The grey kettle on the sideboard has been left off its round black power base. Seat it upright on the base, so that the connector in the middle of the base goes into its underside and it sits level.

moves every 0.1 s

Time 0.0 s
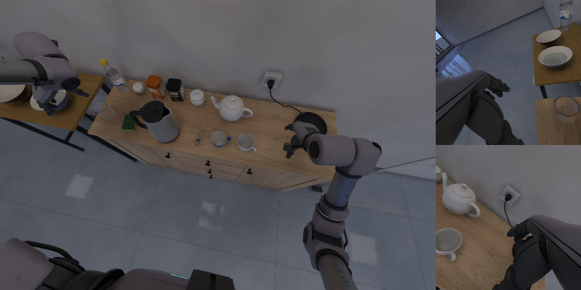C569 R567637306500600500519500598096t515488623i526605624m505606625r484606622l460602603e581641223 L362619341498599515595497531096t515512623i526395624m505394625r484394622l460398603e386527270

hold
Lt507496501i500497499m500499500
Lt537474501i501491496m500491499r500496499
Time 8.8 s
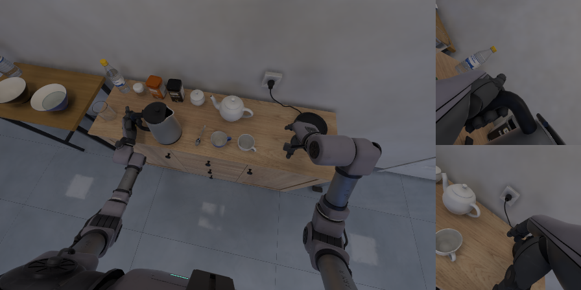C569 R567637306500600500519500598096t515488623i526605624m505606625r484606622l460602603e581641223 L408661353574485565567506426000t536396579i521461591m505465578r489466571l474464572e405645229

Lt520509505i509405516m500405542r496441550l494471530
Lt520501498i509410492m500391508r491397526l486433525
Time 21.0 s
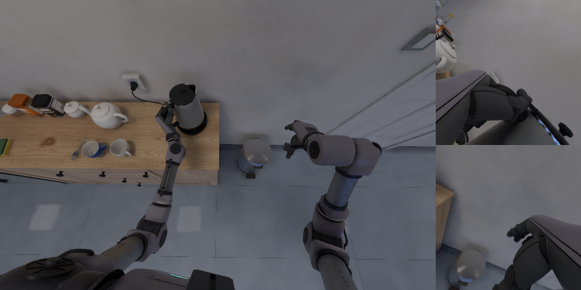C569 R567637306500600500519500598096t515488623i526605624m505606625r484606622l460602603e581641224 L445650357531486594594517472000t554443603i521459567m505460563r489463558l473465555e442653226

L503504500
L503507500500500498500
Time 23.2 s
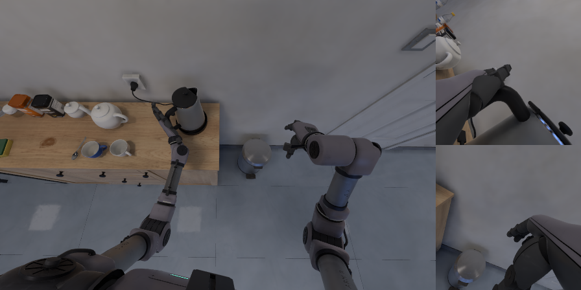C569 R567637306500600500519500598096t515488623i526605624m505606625r484606622l460602603e581641223 L446657356531487594594517472016t558399577i528375610m505360612r481367608l457383590e445652226

Lt504503502i496539498m500550502r504545504l508538507
Lt502503502i498525492m500536494r503539494l508538498
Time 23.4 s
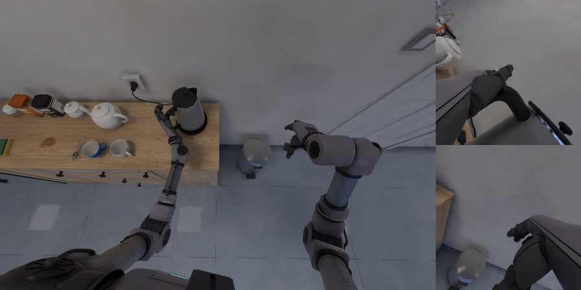C569 R567637306500600500519500598096t515488623i526605624m505606625r484606622l460602603e581641223 L446658356531487594594517471000t562401578i525408610m505398618r484399615l462405599e445652226

Lt500501501r502521493l505526492
Lt500501501m500506497l502512494
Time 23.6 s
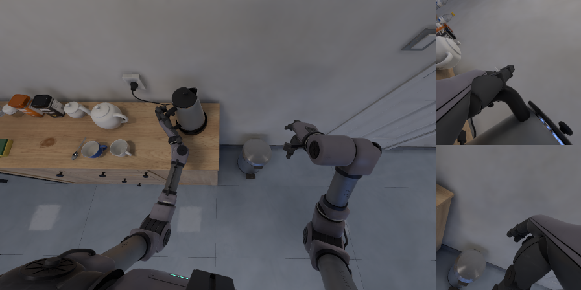C569 R567637306500600500519500598096t515488623i526605624m505606625r484606622l460602603e581641223 L446657356531487594594517471000t562402579i524418605m505413613r486418608l466427593e445652226

Lt502502501m500503498r500504498
L498500499
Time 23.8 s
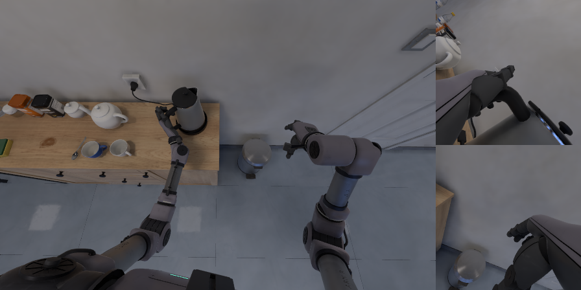C569 R567637306500600500519500598096t515488623i526605624m505606625r484606622l460602603e581641223 L446658356531487594594517471000t562403579i524419605m505415612r486419607l467431591e445652226

L490499495t503502500m500501499
L482499490t501501500
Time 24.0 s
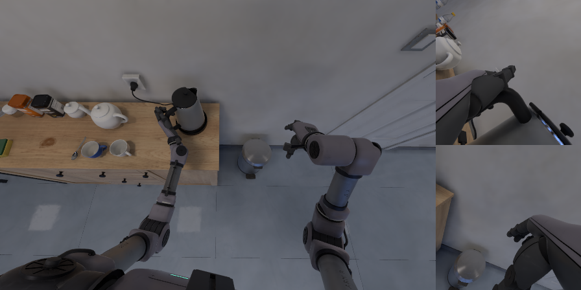C569 R567637306500600500519500598096t515488623i526605624m505606625r484606622l460602603e581641223 L444657355531486594594517472000t564404580i524419605m505416611r486422606l467432591e443653225

L475498483
L475494477
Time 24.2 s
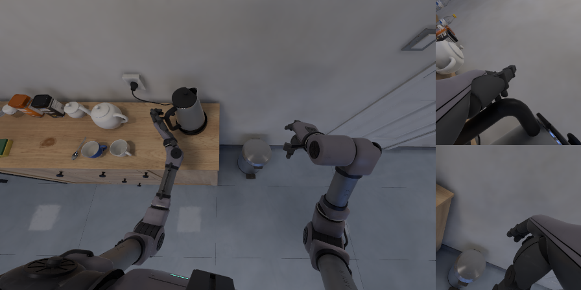C569 R567637306500600500519500598096t515488623i526605624m505606625r484606622l460602603e581641223 L439657352531487594594517472000t564405580i524419605m505416611r486422606l467432591e438653222

L482487471
L492482467
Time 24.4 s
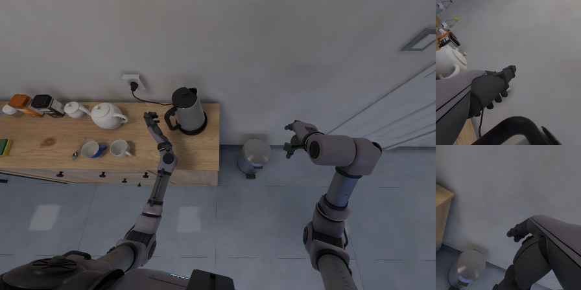C569 R567637306500600500519500598096t515488623i526605624m505606625r484606622l460602603e581641223 L435654346531487594594517472000t564405580i524419605m505416611r486422606l467432591e432653215

L501479468
L506478471
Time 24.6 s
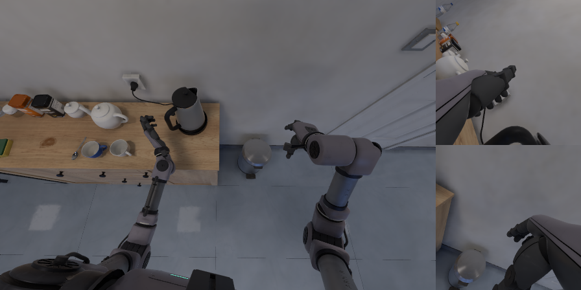C569 R567637306500600500519500598096t515488623i526605624m505606625r484606622l460602603e581641223 L435650338531487594594517472000t564405580i524419605m505416611r486422606l467432591e430652208

L507481475
L505485481
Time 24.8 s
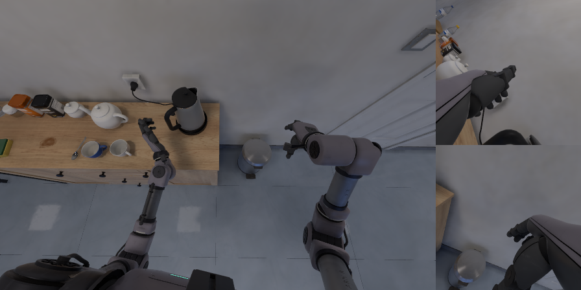C569 R567637306500600500519500598096t515488623i526605624m505606625r484606622l460602603e581641223 L436646333530487594594517472000t564405580i524419605m505416611r486422606l467432591e430652202

L503491490
hold
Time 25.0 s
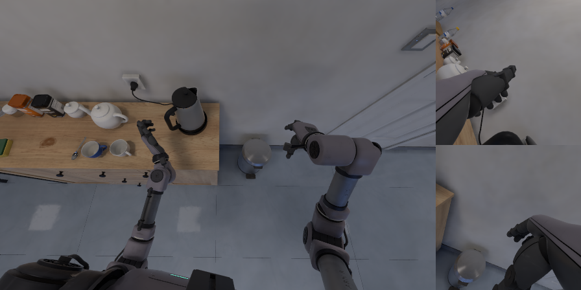C569 R567637306500600500519500598096t515488623i526605624m505606625r484606622l460602603e581641223 L437644330531487594594517472000t564405580i524419605m505416611r486422606l467432591e430651199

hold
hold
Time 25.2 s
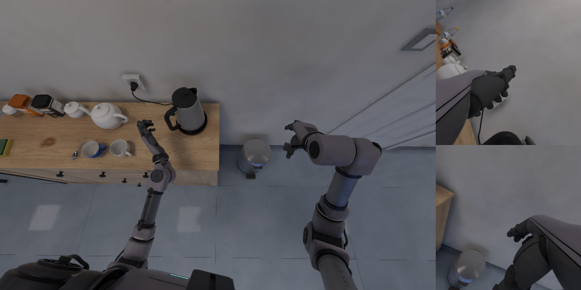C569 R567637306500600500519500598096t515488623i526605624m505606625r484606622l460602603e581641223 L437644330531487594594517472000t564405580i524419605m505416611r486422606l467432591e430651199

hold
hold
L501501499
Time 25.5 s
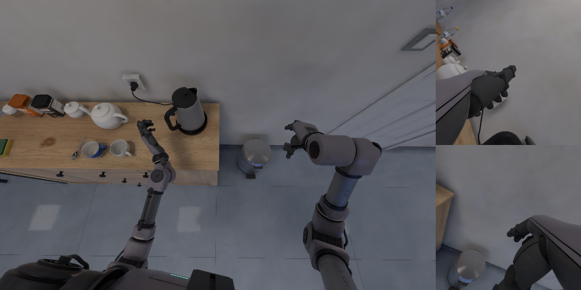C569 R567637306500600500519500598096t515488623i526605624m505606625r484606622l460602603e581641223 L437644330531487594594517472000t564405580i524419605m505416611r486422606l467432591e430651199

L501502499
hold
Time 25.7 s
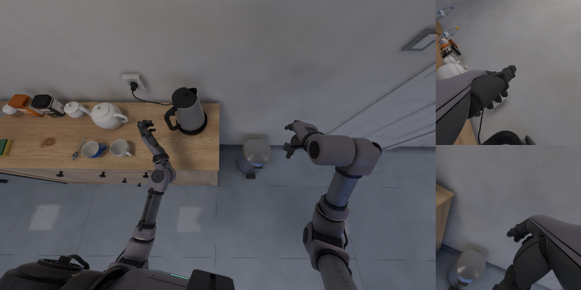C569 R567637306500600500519500598096t515488623i526605624m505606625r484606622l460602603e581641223 L438644330531486594594517472000t564405580i524419605m505416611r486422606l467432591e431651199

hold
hold
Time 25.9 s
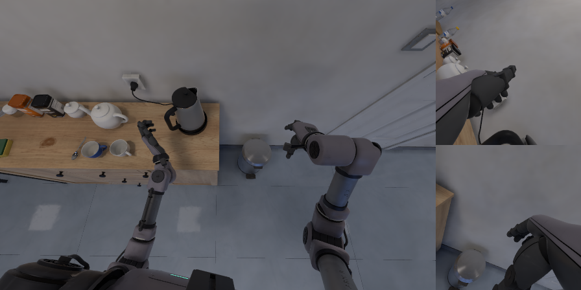C569 R567637306500600500519500598096t515488623i526605624m505606625r484606622l460602603e581641223 L438644330531486594594517472000t564405580i524419605m505416611r486422606l467432591e431651199

hold
hold
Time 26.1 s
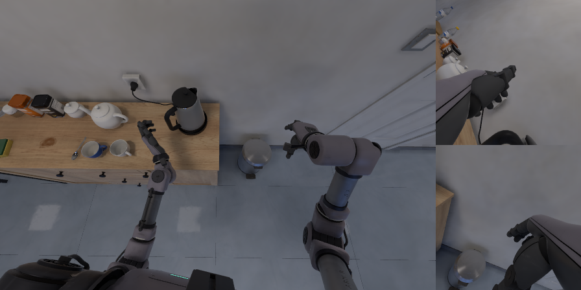C569 R567637306500600500519500598096t515488623i526605624m505606625r484606622l460602603e581641223 L438644330531486594594517472000t564405580i524419605m505416611r486422606l467432591e431651199

hold
hold
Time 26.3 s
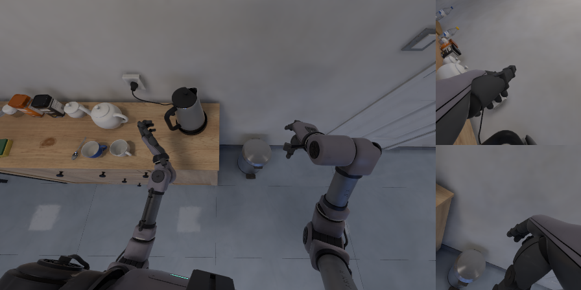C569 R567637306500600500519500598096t515488623i526605624m505606625r484606622l460602603e581641223 L438644330531486594594517472000t564405580i524419605m505416611r486422606l467432591e431651199

hold
hold
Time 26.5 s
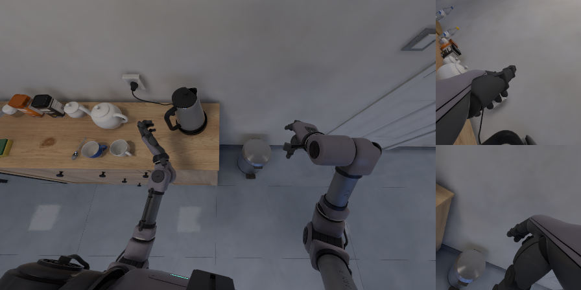C569 R567637306500600500519500598096t515488623i526605624m505606625r484606622l460602603e581641223 L438644330531486594594517472000t564405580i524419605m505416611r486422606l467432591e431651199

done
